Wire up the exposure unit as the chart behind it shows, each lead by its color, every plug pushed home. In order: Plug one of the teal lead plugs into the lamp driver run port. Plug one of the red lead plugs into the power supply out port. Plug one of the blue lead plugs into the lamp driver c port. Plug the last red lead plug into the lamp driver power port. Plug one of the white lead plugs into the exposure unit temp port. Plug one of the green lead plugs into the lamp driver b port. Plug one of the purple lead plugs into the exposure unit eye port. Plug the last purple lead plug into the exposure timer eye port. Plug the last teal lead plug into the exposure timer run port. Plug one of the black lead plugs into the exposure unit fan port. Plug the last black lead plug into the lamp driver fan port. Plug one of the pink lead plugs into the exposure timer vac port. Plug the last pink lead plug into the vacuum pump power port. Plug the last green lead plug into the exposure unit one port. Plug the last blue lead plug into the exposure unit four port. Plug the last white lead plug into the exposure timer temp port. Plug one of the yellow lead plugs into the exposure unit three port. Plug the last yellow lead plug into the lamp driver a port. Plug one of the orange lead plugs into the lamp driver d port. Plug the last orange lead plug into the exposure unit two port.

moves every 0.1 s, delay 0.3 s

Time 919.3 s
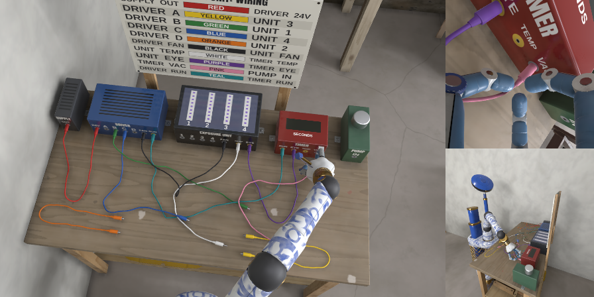C565 R586849396509574566591466525017t500483633i514508633m485508633e531782292

R499495496
hold
hold
R496500494494495502500t500498500i502501500m498501500
R492500489488490503500t500496500i503502500m497502500
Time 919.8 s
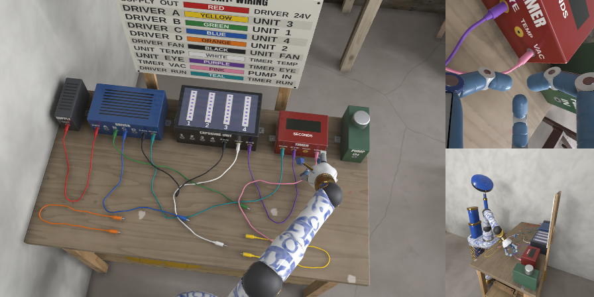C565 R585841389509574566591466525020t500482633i515509633m484509633e528777287

R489501486482485503500t500497500
R487501484478480502500m498501500
R486502481477476500500
R483502478477474498500
R480502476480472496500
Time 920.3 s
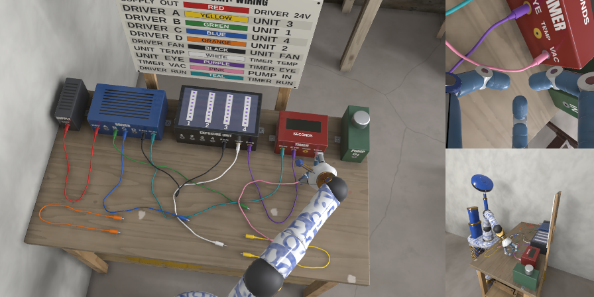C565 R581842383496586550585477547026t500479633i518510633m482511633e531782293

R479502474483469495500
R478501472487468495500
R476500471490467495500
R475499470492466496500
R475499470493466497500
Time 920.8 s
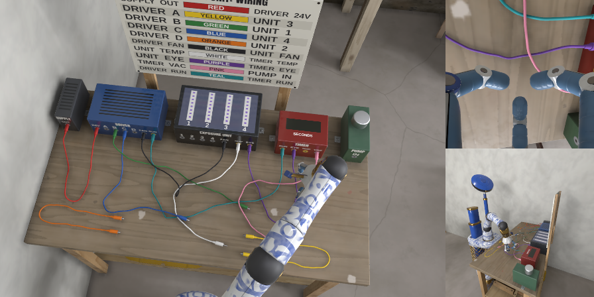C565 R569843368488599508542498591027t500479633i518511633m481511633e529784297

R476500470493466498500
R476501470492466498500
R477504471490467497500
R477506472487467495500
R478509475485469492500
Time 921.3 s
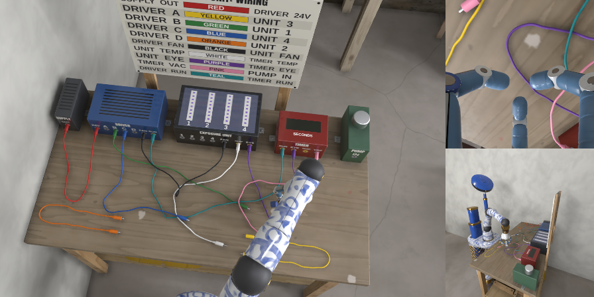C565 R556844351495599490480509598027t500479633i518511633m481511633e519773288

R479512478484471488500
R482515481485473484500
R485518484487476483500
R489521489490483486500
R493522494494489489500
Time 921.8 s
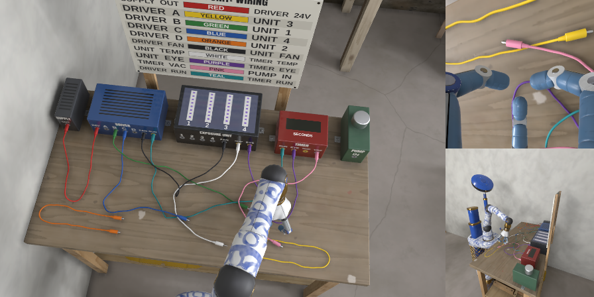C565 R546850337526591469437540566027t500479633i518511633m481511633e508768283

R497514497497494494500
R499504499
hold
hold
R505503496500498500500
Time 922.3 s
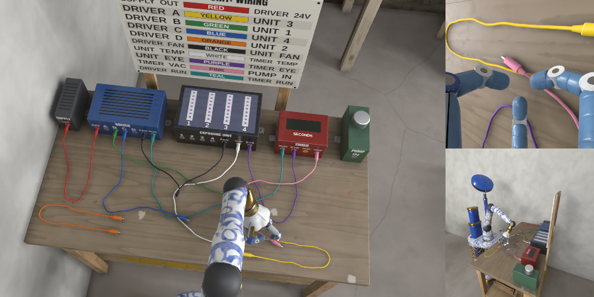C565 R543858334546582466434557549027t500479633i518511633m481511633e504768285

R510506492500495500500
R510508491500494500500
R509509493500494500500
R506510495
R503510497t500504500i497498500m503498500
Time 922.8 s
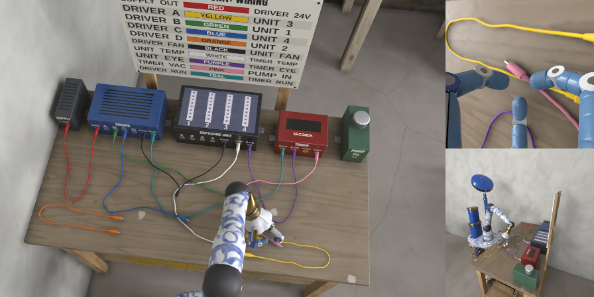C565 R547861331549582469431558544027t500479633i518511633m481511633e504767283

R501506499t500506500i495497500m505497500
R500503500
Rt500504500i495498500m505498500
R500502500t500504500i495498500m505498500
R501503499t500504500i495498500m505498500
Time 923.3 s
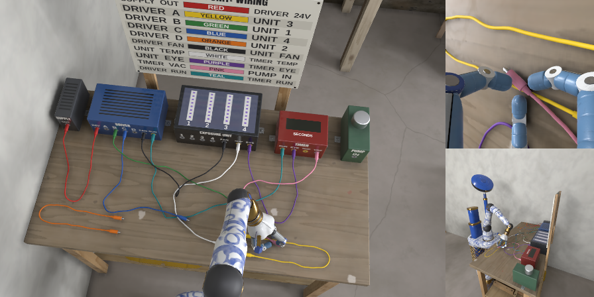C565 R548864330549582470430557543018t500484633i515508633m485508633e505767283

Rt500504500i495498500m505498500
Rt500499500i499501500m505498500
Rm505498499
Rm506498499
Rt500502499i496499498m503500498
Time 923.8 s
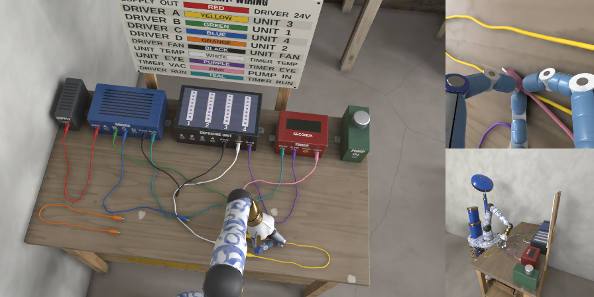C565 R548864330549582470430557543010t500486633i512506634m489505634e505767284

R501499499t500505498i494498497m505498496
R501496499i493498496
R500493500t500504498i493497496m506498496
R500490500t500503499i493497496m506498496
R500488500t500503498m507497495
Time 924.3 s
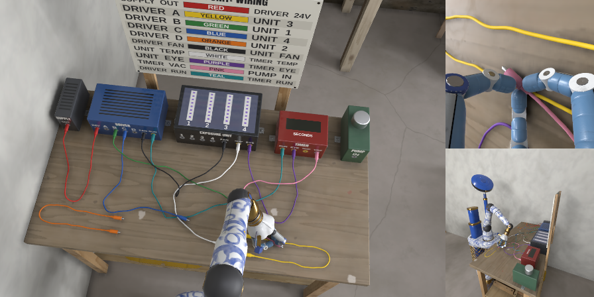C565 R549863330549582470430557543006t500488632i510505633m492504633e504767283

R500484500t500503498i492496495m508497494
R500475501t500503498
R500467500
R500465500t500501501i493498496m507498496
R500468500t500501500i492498495m508497495
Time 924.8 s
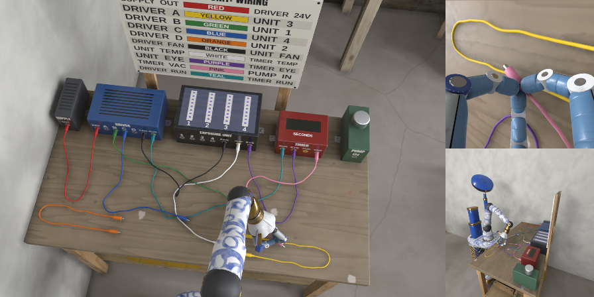C565 R548853330549582470430557543002t500492629i510503632m492503632e503765279

R500481500
Rt500502499m509497494
Rt500501500i493498495m508498495
Rt500500501i494498497m507498496
B500499500
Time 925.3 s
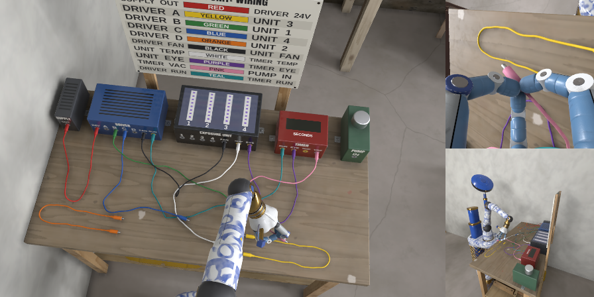C565 R548842330549582470430557543002t500492630i509503632m492503633e500764275

B500492500
Rt500501500i493498496 B500481500
B500469500
B501459500
B501453500
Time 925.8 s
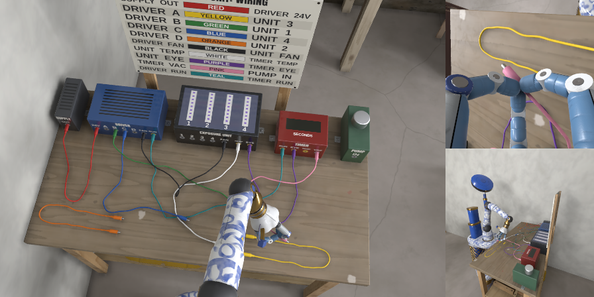C565 R554842330549582470430557543002t500492630i509503633m492503633e504764274

B500452500
R500499500 B500454500
B501460500
B501470501
B500483501
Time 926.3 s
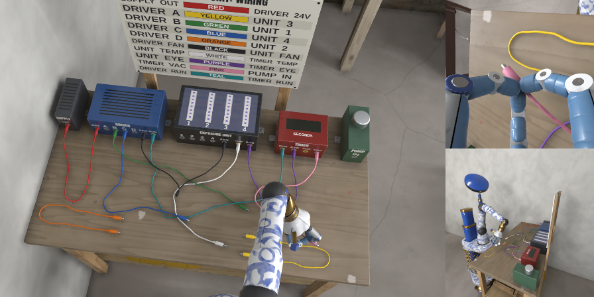C565 R577842327549582470430557543002t500492630i509503633m492503633e529764272

hold
hold
hold
hold
hold
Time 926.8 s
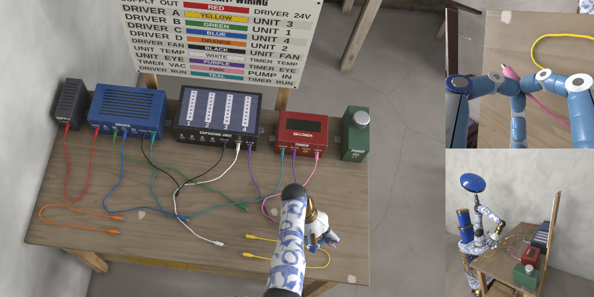C565 R585842327549582470430557543002t500492630i509503633m492503633e537764271

R500500500
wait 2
R503498505502507503500t500502500i492498495m508497495
R507495511504514505500t500503499i491497494m509497494
R510495513506520507500
R510495512508525508500i490496493m510496493
